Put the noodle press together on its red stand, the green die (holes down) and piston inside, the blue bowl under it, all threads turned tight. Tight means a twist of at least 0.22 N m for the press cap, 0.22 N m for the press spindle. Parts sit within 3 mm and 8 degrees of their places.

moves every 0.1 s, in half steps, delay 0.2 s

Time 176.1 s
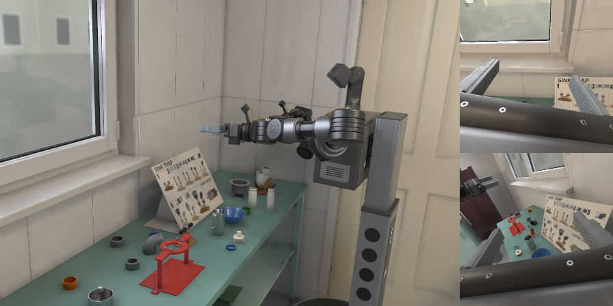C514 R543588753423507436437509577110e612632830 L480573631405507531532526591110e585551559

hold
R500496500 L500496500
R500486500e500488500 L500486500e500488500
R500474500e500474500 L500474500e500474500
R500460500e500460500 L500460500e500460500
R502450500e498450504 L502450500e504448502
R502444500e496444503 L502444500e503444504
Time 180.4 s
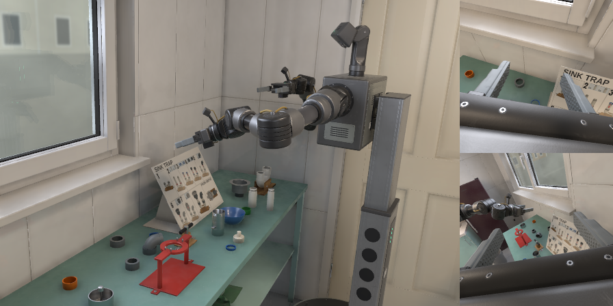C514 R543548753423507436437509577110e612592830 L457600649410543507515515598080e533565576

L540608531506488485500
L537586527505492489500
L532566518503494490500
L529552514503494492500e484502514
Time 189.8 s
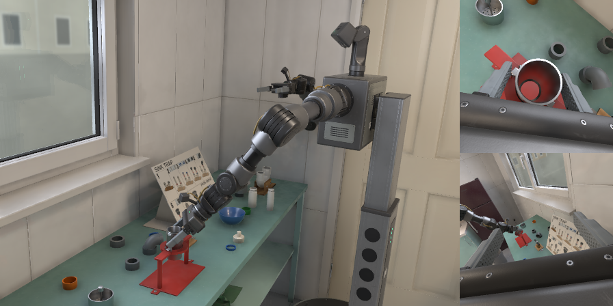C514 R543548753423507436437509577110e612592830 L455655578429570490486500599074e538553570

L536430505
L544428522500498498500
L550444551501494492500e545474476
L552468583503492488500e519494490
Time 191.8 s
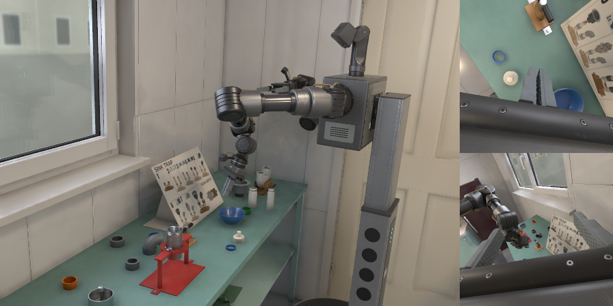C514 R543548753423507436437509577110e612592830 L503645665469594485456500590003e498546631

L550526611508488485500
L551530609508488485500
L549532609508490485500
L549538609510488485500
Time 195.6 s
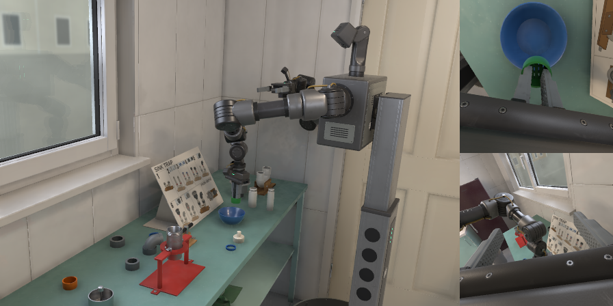C514 R543548753423507436437509577110e612592830 L509660697500600500435500576015e498559646

L447468394500498500500e512462393
L447470392e520470390
L448472389e526472394
L451476391e531476401
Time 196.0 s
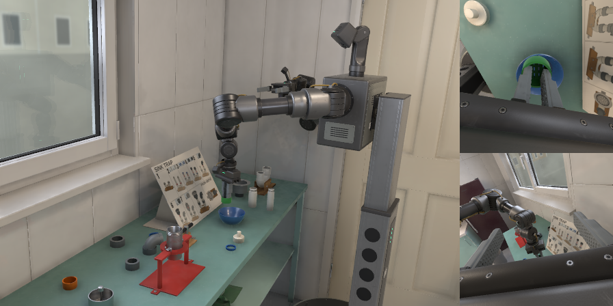C514 R543548753423507436437509577110e612592830 L499655678500600500434500575015e500552624

L451476391e534480410
L452476389500498500500e537480414
L454478387
L456480388
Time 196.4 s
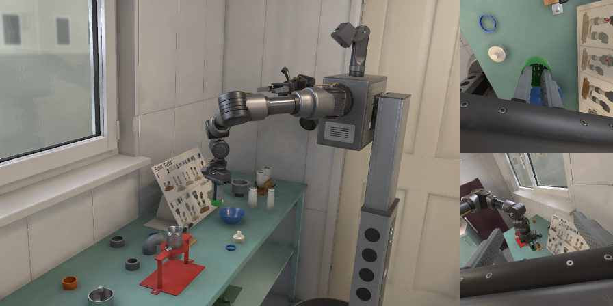C514 R543548753423507436437509577110e612592830 L489650657500600500434500575015e507547605

L456480388498498500500
L456478388
L458478388
L460480386
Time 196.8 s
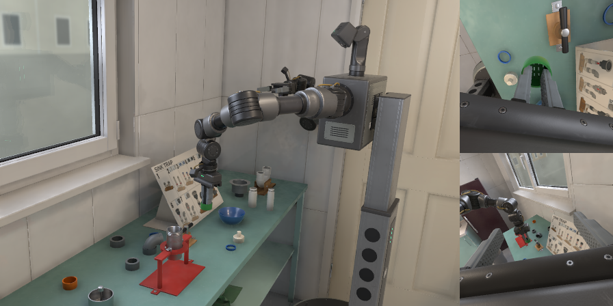C514 R543548753423507436437509577110e612592830 L479645631500600500433500574015e515546592

L460480384
L462478384500498502500
L464476385
Re498500500 L470476389e514490486
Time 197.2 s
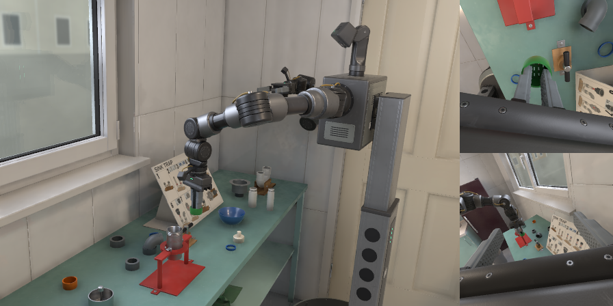C514 R543548753423507436437509577110e612592830 L472641608500600500432500574015e521545584

L475476398
L480480419498498500500
L487486442
L494492469
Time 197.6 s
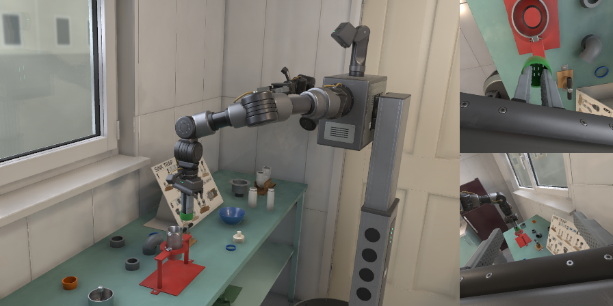C514 R543548753423507436437509577110e612592830 L467636588500600500432500573015e523544582

hold
hold
hold
hold
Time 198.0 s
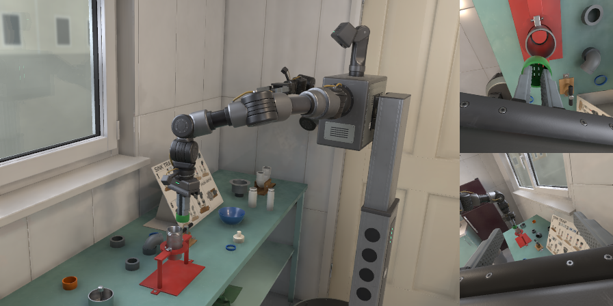C514 R543548753423507436437509577110e612592830 L466635584500600500432500573015e523544583

L484504486
L469510472
L466518467
L475522477
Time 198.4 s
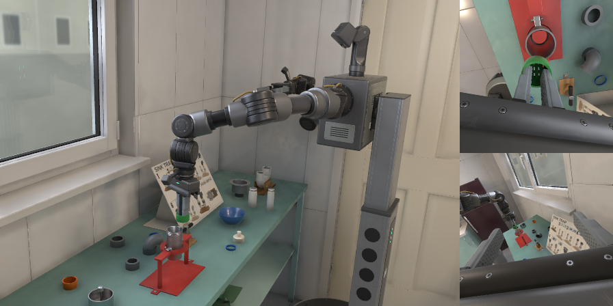C514 R543548753423507436437509577110e612592830 L464636582500600500431500573015e520544586

L487522488
L497522496
L502522498
L502524500
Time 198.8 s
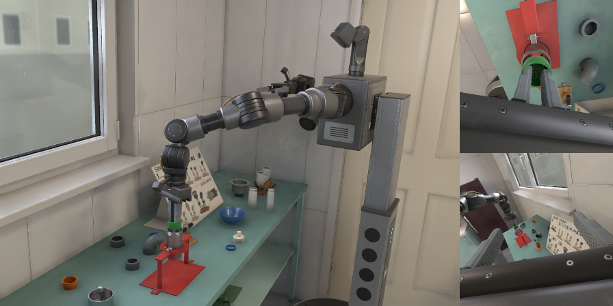C514 R542548753423507436437509577110e612592830 L460641578500600500432501573015e516547591

L500530500
L498536502
L500538500
L500536500
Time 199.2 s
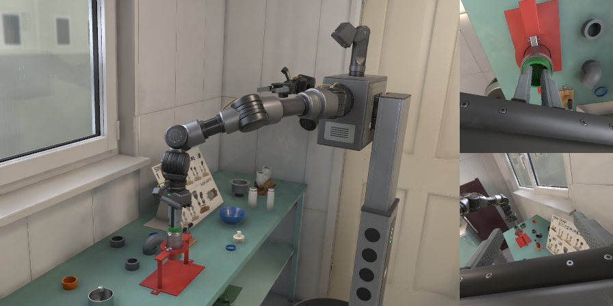C514 R543548753423507436437509577110e612592830 L460646578500600500431501573015e515551592

L500522500
hold
hold
hold
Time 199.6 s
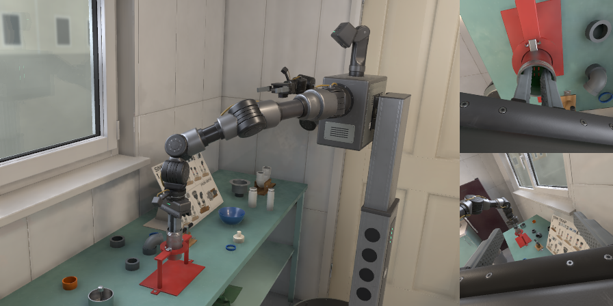C514 R543548753423507436437509577110e612592830 L460652578500600500431500573015e514554594

L502500500502500500500
L502500500502500500492
hold
hold
hold
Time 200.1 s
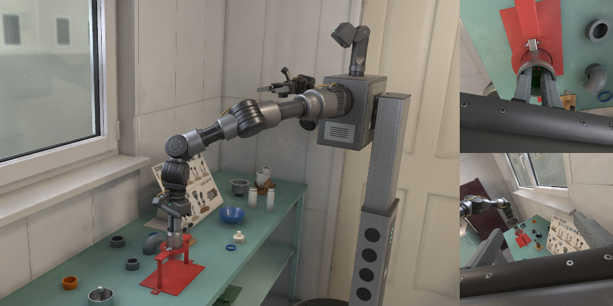C514 R543548753423507436437509577110e612592830 L460652578500600500431500573014e514554593

L500494500
L500466500
L498438504498500502500
L483424520495502511500
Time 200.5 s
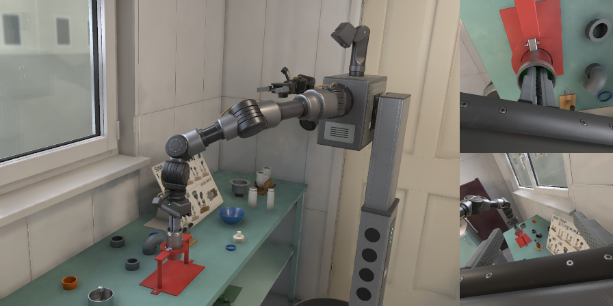C514 R543548753423507436437509577110e612592830 L460651578500600500431500573005e515553592

L471434541489506523500
L468446562486508532500
L475460573485508536535
L491474584487508537500
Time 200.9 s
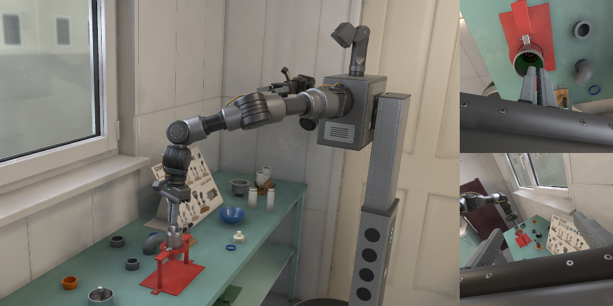C514 R543548753423507436437509577110e612592830 L456638584490599495433497575005e521545584

L507484586489510537500
L529496586489510539500
L544506584491510539500
L556518584491510537500
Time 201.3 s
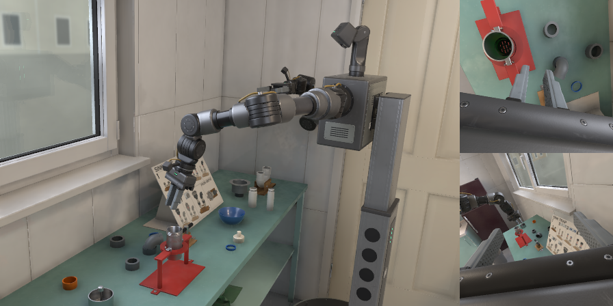C514 R543548753423507436437509577110e612592830 L455633600464593488440487579037e528545577

L566528583494512533500
L575536580497512522500
L579542575501510510500
L582548571502510496500
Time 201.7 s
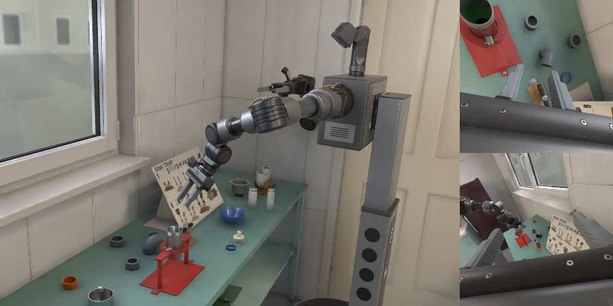C514 R543548753423507436437509577110e612592830 L468637618441580486451478585040e529548576

L588554570504512484500
L588558566506512472500
L591560562507510465500
L589558558507510461500
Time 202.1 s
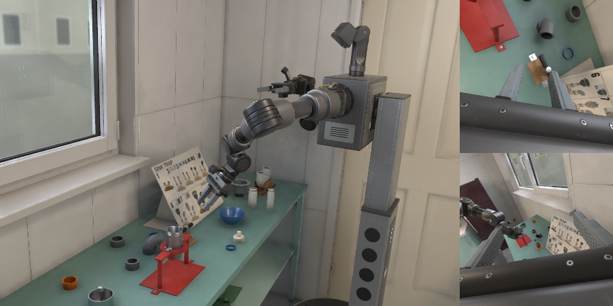C514 R543548753423507436437509577110e612592830 L483646630445583492456479587040e522552583

L586556551505510458500
L583556547503510458500
L581556545503508458500e465518552
L577552542503508460500
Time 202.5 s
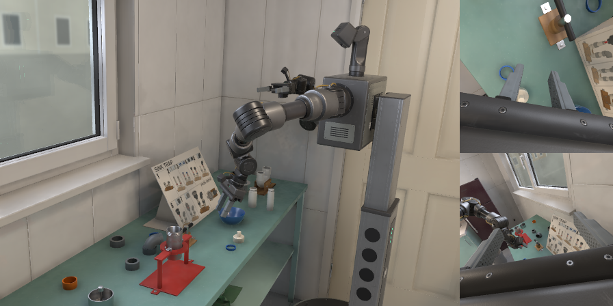C514 R543548753423507436437509577110e612592830 L500658641468595498457487589040e516556592

L570546539501506464500
L557536529500506472500
L540526521501504480500
L521512511
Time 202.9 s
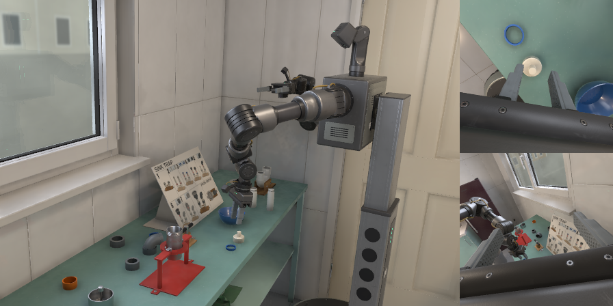C514 R543548753423507436437509577110e612592830 L515668650493600500459497591040e510561602

L510504503501502496500
hold
hold
hold
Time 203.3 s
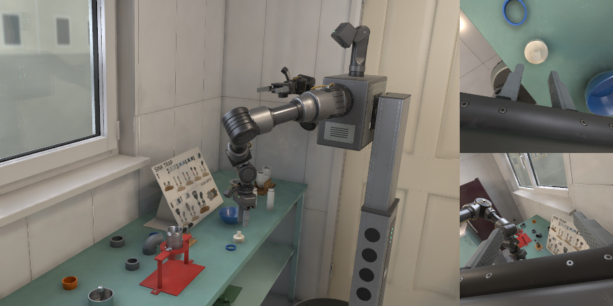C514 R543548753423507436437509577110e612592830 L519670651500600501461499592040e509562604

L491514495500500500490
L483526490
L483536490
L489534493498500500500
L494532497
